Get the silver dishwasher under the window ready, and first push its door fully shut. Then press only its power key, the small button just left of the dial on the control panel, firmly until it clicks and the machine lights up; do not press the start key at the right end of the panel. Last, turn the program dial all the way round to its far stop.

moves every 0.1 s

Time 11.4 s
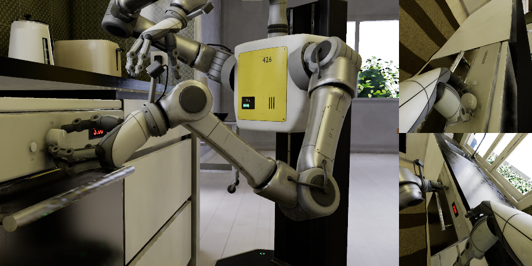C504 R473482500500600500418500443104t509490633i525612635m507613635r489613631e435431578 L440517420402500519513428568034t514474634i526424636m507425636r489456572e558549461

Lt500498499i499504499m500504499r500500499
Lt500490497i499508498m500508497r500500497
Lt501482495i498512497m500511496r500500497
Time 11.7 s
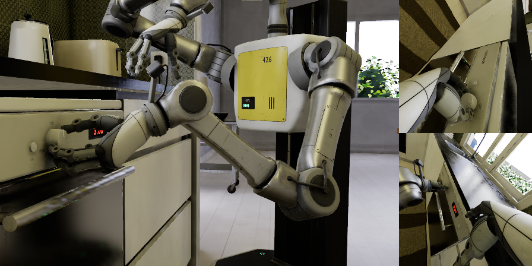C504 R473482500500600500418500443104t509490633i525612635m507613635r489613631e435431578 L440517420402500519513428568033t515474634i526425636m507425635r489456570e558549461

Lt501483495r500500497
Lt501482495i499513497m500512496r500500497
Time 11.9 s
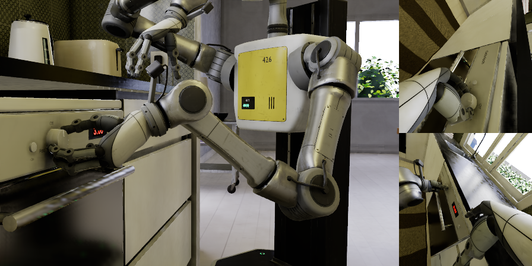C504 R473482500500600500418500443104t509490633i525612635m507613635r489613631e435431578 L440517420402500519513428568031t515472633i525425635m507426635r489456568e558549461

Lt501482495i499513497r500500497
L501498501499500501500t501483496r500500497
